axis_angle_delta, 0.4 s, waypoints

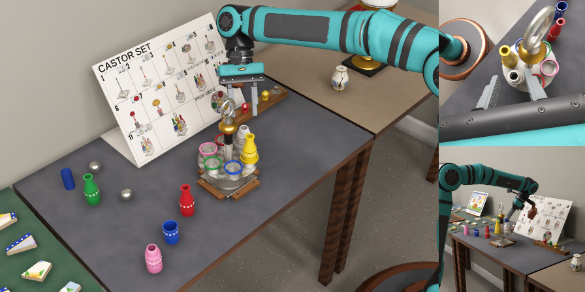R 580 329 189, -55 20 -81, 34 94 0, 44. Camera -358 830 1009, 68 -31 -66, -43 -90 -2

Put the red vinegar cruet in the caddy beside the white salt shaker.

position: 3.6 8.4 -1.8; rotation: -0.05 -0.12 0.99 10.9; gripper: 5.6
